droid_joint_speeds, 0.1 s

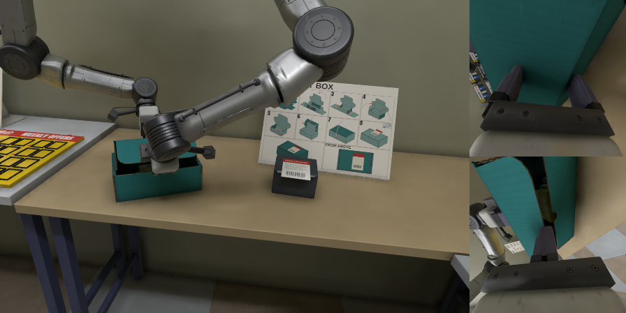R joints -47 23 -68 95 -99 -61 13, -86 -48 130, 75 17 -63, -62 -14 -77, 0. L joints 22 19 -93 96 68 -73 -1, 77 -11 100, -69 -15 -71, 69 16 -70, 82. Torso joints 605. Base. Camera -771 -123 457, 90 -14 -42, -13 -99 5

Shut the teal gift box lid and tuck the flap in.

[-0.06, -0.06, 0.32, 0.38, 0.98, 0.37, -0.91, 1.00, 0.00, -0.01, 0.00, -0.01, 0.00, 0.00, 0.00, 0.13, 0.001, 0.000, 0.000, 0.00]
